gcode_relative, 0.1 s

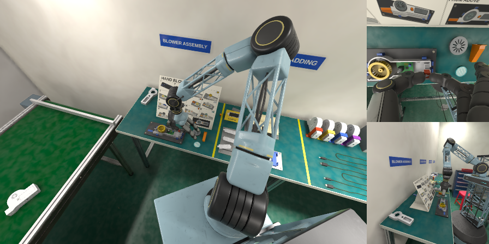R 575 2 893, -5 -6 -100, -64 -76 7, 7, tips 0 -18 158, 30 113 166, 0 13 160, -30 113 166. Camera 11 177 1715, 59 -21 -78, -33 -94 0

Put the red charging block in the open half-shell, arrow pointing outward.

G91 G1 X-0.7 Y-0.4 Z-4.6 A-0.1 B0.0 C0.5 S0.0
